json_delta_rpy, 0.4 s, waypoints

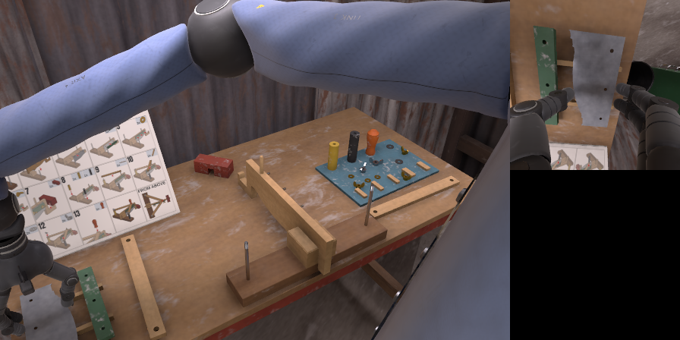R 741 305 879, 1 1 -100, 5 100 1, 70, tips 0 -47 177, 15 45 178, -15 45 178. Base. Camera 58 247 1593, 67 -45 -59, -58 -82 -3

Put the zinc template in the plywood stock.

{"arm": {"position": {"x": 1.1, "y": -0.1, "z": -24.7}, "rotation": {"roll": 0.1, "pitch": -0.1, "yaw": 0.0}, "thumb": {"thumb_x": 0.0, "thumb_y": 0.2, "thumb_z": 0.0}, "index": {"index_x": 0.0, "index_y": 0.3, "index_z": 0.0}, "middle": {"middle_x": 0.0, "middle_y": -0.1, "middle_z": 0.1}}, "base": {"forward": 0.0, "left": -0.1, "turn_left": 0.0}}
